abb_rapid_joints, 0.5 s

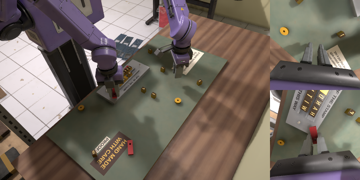R joints 144 -3 20 113 -7 -39 90, 441 -115 75, 0 0 -100, 74 67 0, 17. L joints 119 10 34 76 -22 -67 100, 581 123 72, -1 0 -100, -72 69 0, 19. Torso joints 712. Camera 871 -423 687, -46 46 -76, 76 64 -8
T_ROB_R: MoveAbsJ [144.4,-3.0,20.4,113.0,-7.1,-38.7,90.4], vmax, fine, tool0;
T_ROB_R: g_MoveTo 17.4;
T_ROB_L: MoveAbsJ [118.7,9.7,33.8,75.7,-22.4,-67.2,100.2], vmax, fine, tool0;
T_ROB_L: g_MoveTo 18.9;
Set_torso [712.5];

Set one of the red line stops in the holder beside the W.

T_ROB_R: MoveAbsJ [152.8,-12.6,21.2,124.8,9.8,-29.6,117.8], vmax, fine, tool0;
T_ROB_R: g_MoveTo 7.9;
T_ROB_L: MoveAbsJ [102.8,4.3,30.8,41.0,-10.6,-80.4,109.3], vmax, fine, tool0;
